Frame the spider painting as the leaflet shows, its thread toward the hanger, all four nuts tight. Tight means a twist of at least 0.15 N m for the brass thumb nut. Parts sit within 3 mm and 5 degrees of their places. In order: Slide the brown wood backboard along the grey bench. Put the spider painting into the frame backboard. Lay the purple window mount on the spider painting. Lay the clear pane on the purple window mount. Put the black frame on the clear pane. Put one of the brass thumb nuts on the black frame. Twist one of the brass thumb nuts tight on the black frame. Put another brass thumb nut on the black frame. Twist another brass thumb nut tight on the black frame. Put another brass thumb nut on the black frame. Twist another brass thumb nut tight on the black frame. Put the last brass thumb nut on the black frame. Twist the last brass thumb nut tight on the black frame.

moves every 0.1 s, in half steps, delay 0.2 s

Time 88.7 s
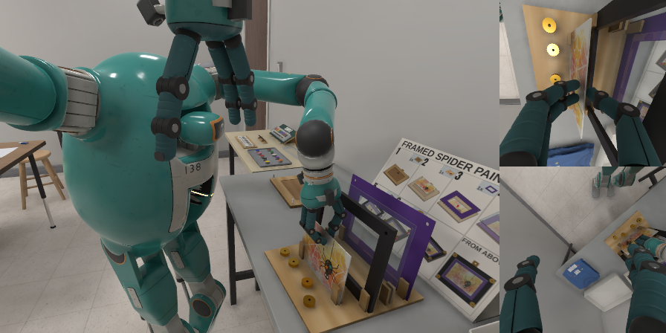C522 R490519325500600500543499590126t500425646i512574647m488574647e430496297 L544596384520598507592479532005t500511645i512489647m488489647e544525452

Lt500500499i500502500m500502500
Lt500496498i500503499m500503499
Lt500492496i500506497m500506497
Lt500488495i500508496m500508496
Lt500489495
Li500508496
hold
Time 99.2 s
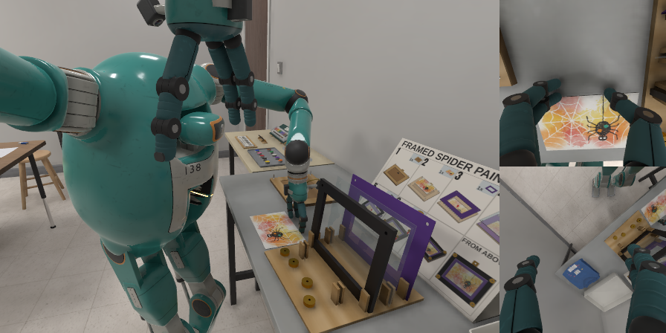C522 R490519325500600500543499590126t500425646i512574647m488574647e430496297 L536624441507600504514503401064t500541646i512460647m488460646e541542508

L450506491502502503500
L455506492
L464506494
L474506495
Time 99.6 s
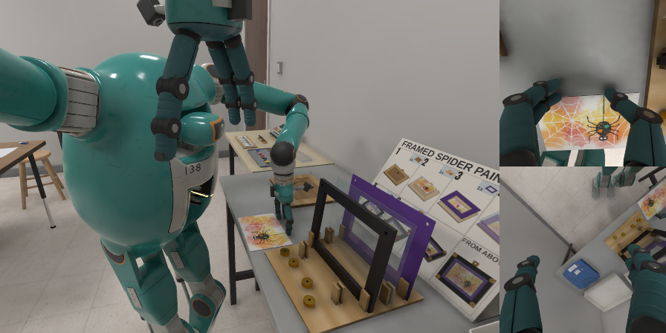C522 R490519325500600500543499590126t500425646i512574647m488574647e430496297 L526624439507600504512503401065t500542646i512460647m488460646e542546505

L483506499
Lt500499500
hold
hold
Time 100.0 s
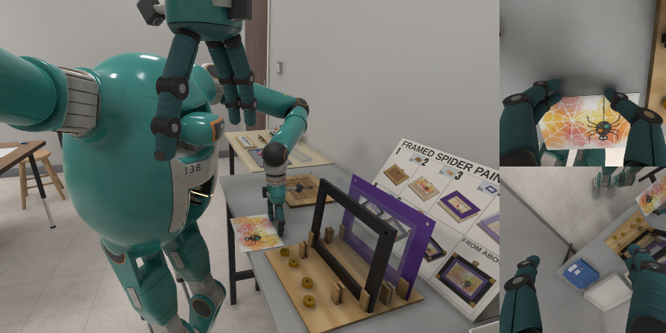C522 R490519325500600500543499590126t500425646i512574647m488574647e430496297 L521624438507600504512503401065t500542646i512460647m488460646e541548503

L498496501t500492500i500508500m500508500
L499482503t500488500i500512500m500512500
L504464502t500488500i500512500m500512500
L504456502t500488500i500512500m500512500
L503460501t500497499i500503499m500502499
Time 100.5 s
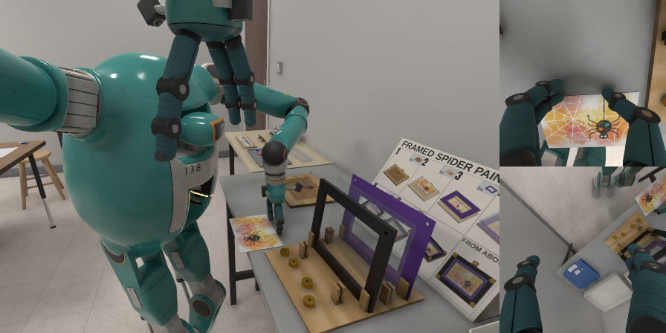C522 R490519325500600500543499590126t500425646i512574647m488574647e430496297 L521621438507600504512504401048t500533646i512468647m488468647e542545503

L500470500t500492498i500506498m500506499
L500484500t500499500i500501500m500501500
Lt500495500i500504500m500504500
Lt500499501i500501501m500501501
